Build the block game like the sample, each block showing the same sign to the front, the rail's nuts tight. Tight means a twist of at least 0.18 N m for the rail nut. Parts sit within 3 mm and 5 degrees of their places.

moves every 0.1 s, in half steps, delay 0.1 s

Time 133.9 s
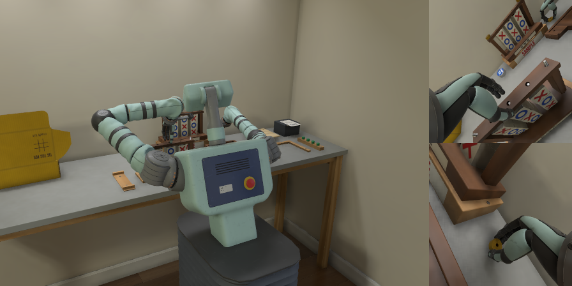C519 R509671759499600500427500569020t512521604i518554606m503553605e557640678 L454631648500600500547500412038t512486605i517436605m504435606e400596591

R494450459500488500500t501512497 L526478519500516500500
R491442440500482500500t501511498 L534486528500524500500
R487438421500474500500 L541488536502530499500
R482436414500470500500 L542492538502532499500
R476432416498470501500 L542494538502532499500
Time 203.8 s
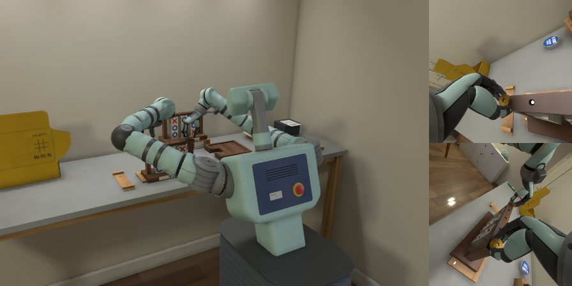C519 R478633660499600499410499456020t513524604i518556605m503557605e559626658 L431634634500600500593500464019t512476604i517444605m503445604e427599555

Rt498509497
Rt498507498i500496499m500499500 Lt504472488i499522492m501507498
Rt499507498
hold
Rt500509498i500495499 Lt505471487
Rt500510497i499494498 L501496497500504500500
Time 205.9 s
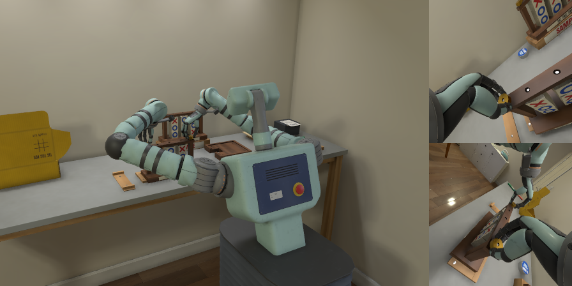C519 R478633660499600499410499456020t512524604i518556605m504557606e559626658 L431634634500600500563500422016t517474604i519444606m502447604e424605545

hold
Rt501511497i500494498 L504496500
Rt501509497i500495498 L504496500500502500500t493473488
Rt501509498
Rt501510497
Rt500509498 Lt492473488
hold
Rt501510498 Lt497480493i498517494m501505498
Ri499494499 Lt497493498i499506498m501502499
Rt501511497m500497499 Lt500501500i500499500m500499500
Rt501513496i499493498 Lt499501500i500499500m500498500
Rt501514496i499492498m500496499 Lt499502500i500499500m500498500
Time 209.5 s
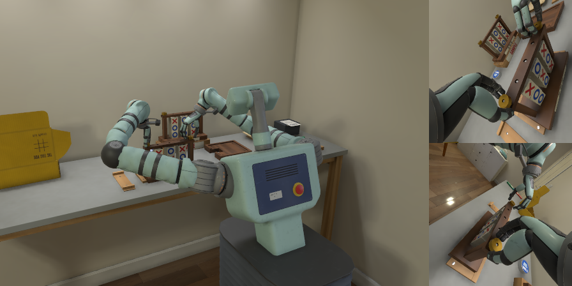C519 R477633660500600499406500467033t513517604i518562605m503563606e560626659 L431634635500600500487500401033t513483604i518438606m503438605e422611542

R504496500500574500500 L504496500500586500500
R503496498500574500500 L504496500501582502500t500498500i500505500m500503500
R503496498501558502500 L504496500501564502500t500492500i500510500m500509500
R502496499501538502500 L503496498500540500500t500488500i500507499m500512500
R502496499500518500500 L503496498500518500500i500508499m500506499
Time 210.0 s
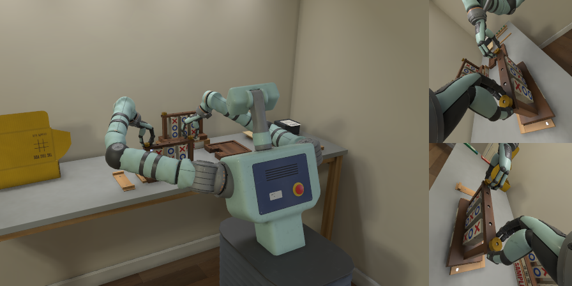C519 R477633661499600500403499524033t513517604i518562605m503563606e565624661 L431633635500600500430501429021t513479605i518444606m503445606e423615552

Lt500499499i500503499m501501499
Lt500494498i499506499m501502499
Lt500488496i499509497m501504498
Lt501486496i499510497
L502496499t500488497i500507498m500503499
hold
Lt500489497
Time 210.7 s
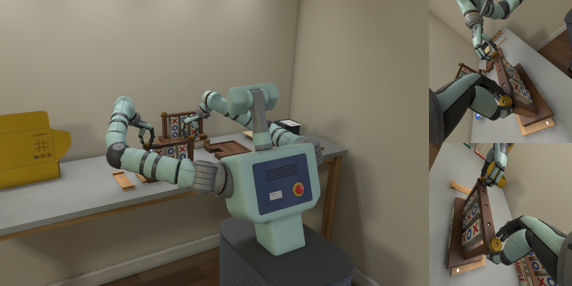C519 R477633661499600500403499526033t513517604i518562605m503563606e565624661 L431634635500600500428501430020t513478604i518446606m504446605e423615553

hold
hold
hold
R502496499
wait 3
Lt501487496i499509497
R505498497t500504500i500498500m500496499 Lt500489497i499507498
Rt500509500i500493500m500491499
Rt500512500i500489500m500488500 Lt500488497i499508498
Rt500502500i500490500m500495500 Lt501486496i499509497m500504498
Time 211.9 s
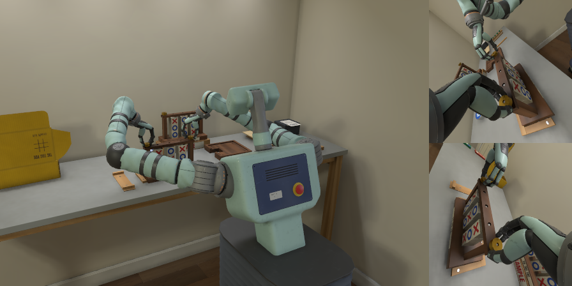C519 R477633660499600500403499526024t513521605i518558605m503557605e565624661 L431634635500600500428501430020t513478604i518446606m504446605e423615553

Rt500501499i499500500m501500500 Lt500489498i499508498m500503499
Rt501514496i499494498m500497498
Rt503526491i499487495m500493497 Lt500488497
R504496500t504533485i499481492m500489495 Lt501486496i499510497m500504499
Rt504531486 Lt500489497i500507498m500503499
Rt504531487i499480492m501489496 Lt500488497i500508498
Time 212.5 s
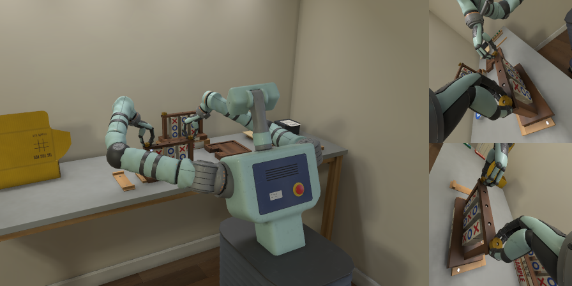C519 R477634660499600500403499526018t512524604i518555605m503554605e565624661 L431633635500600500428501430019t513478604i518446606m503446605e423615553

R502496499500504500500 Lt500489498
R502496499500524500500t505531486 Lt500489497
R502496499500546500500
R502496499500554500500 Li499507498
R502496499500556500500
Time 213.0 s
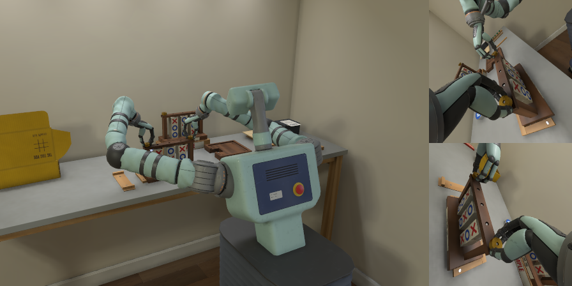C519 R477634660500600500412500548017t511524604i520554605m504554605e564619661 L431633635500600500428501430019t513478605i518446606m503446605e423615553

R502496499500556500500
R502496499501556502500
R503496501501556502500
R504496500500552500500t509531486m500489495
R504496500500532500500
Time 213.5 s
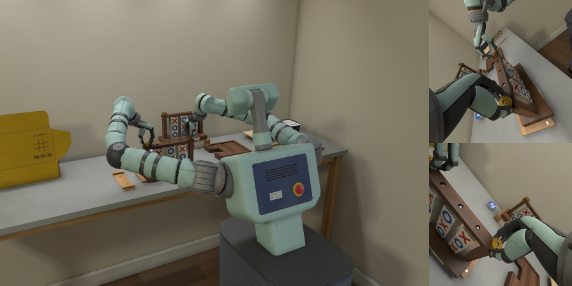C519 R477634660499600501449499586017t509524604i520553605m504554605e559609656 L431633635500600500428501430019t513478604i518446606m503446605e423615553

Li499508497
Lt501487497i499509497m500504499
Lt501486496i499510496m500505498
Rt510531486 Lt501485496i500511497
hold
hold
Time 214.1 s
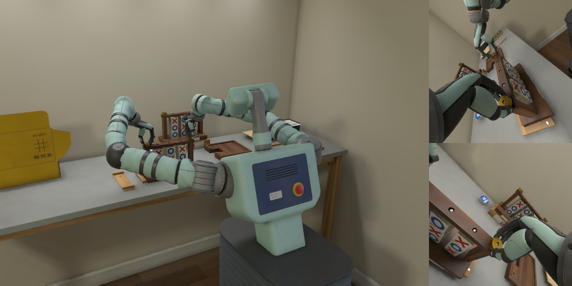C519 R477634660500600501456499590017t510524604i520554605m504554605e559608656 L431634635500600500428501430019t513478604i518446605m503446605e423615553

R503496501500520500500t511532486 Lt500489497i499507498m500503499
R503496501500534500500e477488481
R502496499500524500500
Lm501503499
hold
